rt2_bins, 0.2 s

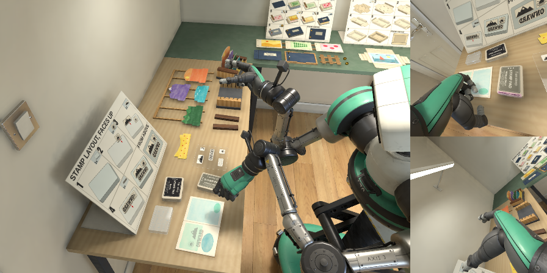R 492 -368 385, 94 -34 -2, -34 -94 -2, 96, tips 15 -12 123, 23 106 124, 6 106 125, -10 40 66, -21 39 60. L 508 -120 67, -3 -5 -100, -97 -24 5, 20, tips 16 -23 106, 17 -71 107, 6 -44 74, -10 -40 66, -21 -39 59. Base. Camera 663 427 878, -9 -71 -70, -99 13 0

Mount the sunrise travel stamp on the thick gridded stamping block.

0 128 128 128 128 128 128 0 128 128 128 128 128 128 128 128 128 128 128 128 128 128 128 128 122 120 135 124 130 202 128 128 128 128 128 128 128 128 128 128 128 128 128 128 128 128 128 128
